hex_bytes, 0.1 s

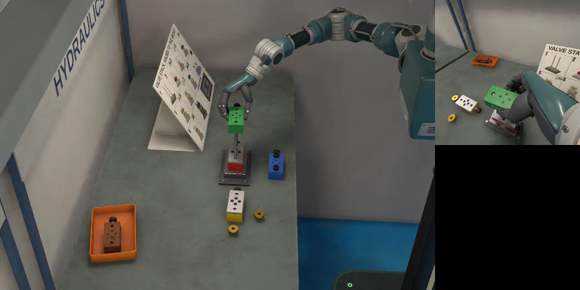R 44 1119 1499, -1 82 -57, -100 -1 0, 40, tips 14 19 124, 21 73 125, 3 73 125, -13 72 122, -28 71 109. Base. Camera 1334, -1 64 77, 100 1 0

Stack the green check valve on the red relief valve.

7817F98B9800800800BE7800800800800800800800800800800800800800800800800800800
